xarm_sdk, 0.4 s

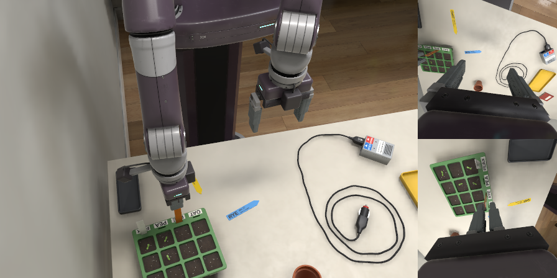R 473 -257 158, 0 0 -100, -100 -5 0, 13. L 414 -9 284, 0 0 -100, 0 100 0, 94. Camera 866 -292 889, -58 17 -80, 29 96 0
right.set_servo_cartesian([473.3, -257.2, 158.5, 179.8, -0.1, -86.9])
right.set_gripper_position(122)
left.set_servo_cartesian([413.7, -8.7, 284.1, 179.9, -0.1, 180.0])
left.set_gripper_position(850)

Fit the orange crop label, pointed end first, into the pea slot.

right.set_servo_cartesian([475.6, -255.9, 125.1, 180.2, -0.5, -87.4])
right.set_gripper_position(124)
left.set_servo_cartesian([413.9, -8.7, 283.9, 179.9, -0.1, 180.0])
